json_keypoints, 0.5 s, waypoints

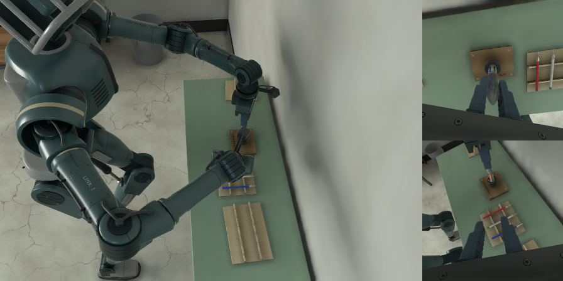R 488 -184 190, 15 64 -75, 97 -25 -2, 28. L 548 15 125, 0 -1 -100, -35 -94 0, 17. Base. Camera 374 -865 1154, 4 61 -79, 100 -8 0
{"right": {"points": [470.2, -261.2, 279.6, 465.1, -178.0, 190.2, 511.2, -189.8, 189.2]}, "left": {"points": [547.9, 15.6, 245.2, 541.5, -2.7, 125.3, 554.7, 32.3, 125.1]}, "base": [0.0, 0.0, 0.000]}

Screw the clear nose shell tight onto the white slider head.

{"right": {"points": [470.0, -261.1, 280.6, 465.0, -178.0, 191.0, 511.2, -189.6, 190.3]}, "left": {"points": [548.0, 17.4, 245.2, 539.7, -5.9, 125.3, 556.8, 39.5, 125.1]}, "base": [0.1, -0.1, -0.001]}
